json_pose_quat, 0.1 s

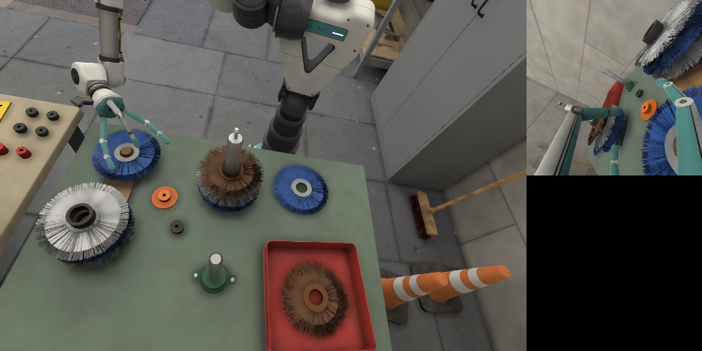R 388 -414 145, 60 80 -7, -4 -5 -100, 124, tips 0 13 191, 83 48 200, -83 48 200. Base. Camera 785 -73 782, -54 3 -84, -22 96 17
{"arm": {"position": [0.388, -0.414, 0.145], "rotation": [0.649, -0.693, 0.229, -0.215], "gripper": 0.124, "thumb": [0.000, 0.013, 0.191], "index": [0.083, 0.048, 0.200], "middle": [-0.083, 0.048, 0.200]}, "base": [0.000, 0.000, 0.000]}

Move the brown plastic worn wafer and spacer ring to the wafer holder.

{"arm": {"position": [0.351, -0.350, 0.145], "rotation": [0.670, -0.715, 0.146, -0.137], "middle": [-0.083, 0.049, 0.200]}}
